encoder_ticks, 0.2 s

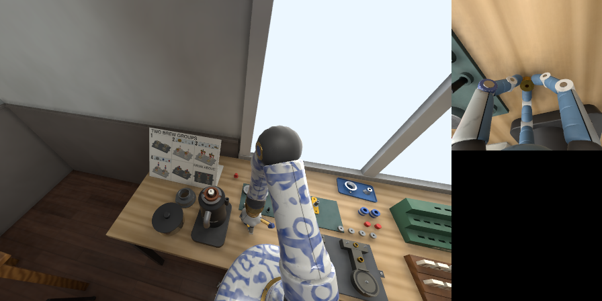R joints -27 46 -2 132 25 2 -131, 346 129 15, 0 -1 -100, -66 75 -1, 18, tips 0 -17 146, 15 9 146, -14 9 146. Torso joints 579. Base. Camera 19 170 845, 68 16 -71, 23 -97 0
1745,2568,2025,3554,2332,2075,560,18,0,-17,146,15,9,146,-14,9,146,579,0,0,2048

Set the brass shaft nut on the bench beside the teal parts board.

1748,2573,2029,3553,2331,2068,560,3,0,-3,140,-2,-1,137,3,-4,136,579,0,0,2048
